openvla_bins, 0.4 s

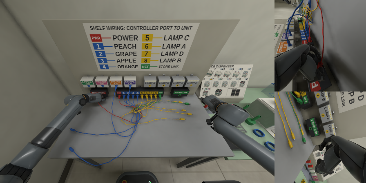R 458 94 591, 52 39 76, -24 -79 56, 16, tips 17 24 108, 26 69 109, 6 43 74, -13 40 66. L -317 51 760, -18 -9 98, -98 5 -17, 13, tips 17 -26 107, 26 -67 109, 6 -44 74, -13 -41 67. Base. Camera 621, 0 -71 -70

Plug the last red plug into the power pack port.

128 128 128 128 128 128 41 128 128 128 128 128 128 128 128 128 128 128 128 128 126 129 130 129 129 36 128 128 128 128 128 128 128 128 128 128 128 128 128 128 128
